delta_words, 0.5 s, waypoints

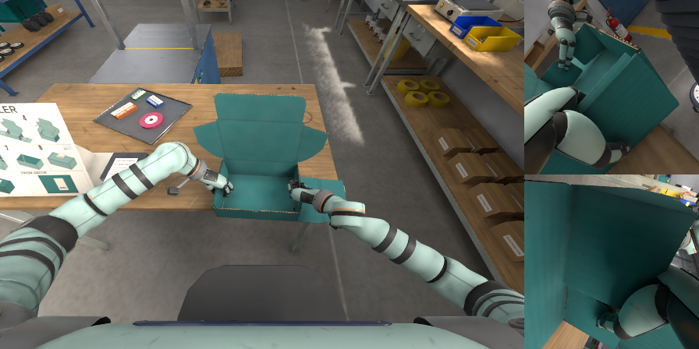R 115 549 326, 1 49 87, -100 0 2, 0, tips 10 31 104, 17 40 105, 4 41 104. L -135 576 303, 1 100 0, -100 1 5, 10, tips 13 -28 104, 18 -50 104, 4 -51 104. Base. Head 0 52. Camera 1403, 0 84 55, 100 0 0

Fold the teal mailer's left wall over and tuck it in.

R down 4 away 2 tipaway 2t508534480i497476485m500489493 L left 2 up 2 tipright 3 close 10t504469484i499519491m500510496 B500500500 E499499
